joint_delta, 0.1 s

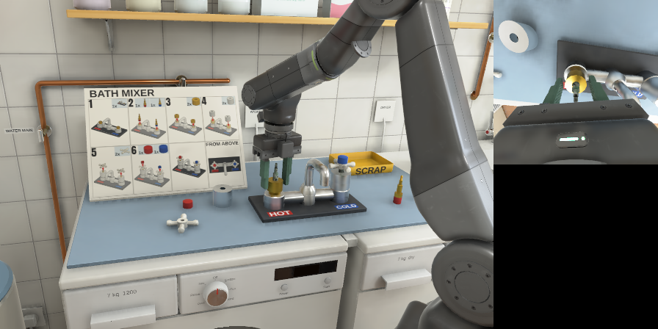R joints 14 35 83 0 62 -168, 534 -181 86, 0 0 -100, -43 -90 0, 50. Torso joints 410. Base. Camera 71 589 471, 54 -76 -36, -81 -59 3

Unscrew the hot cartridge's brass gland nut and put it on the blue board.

R500501499500501520500 B500500500
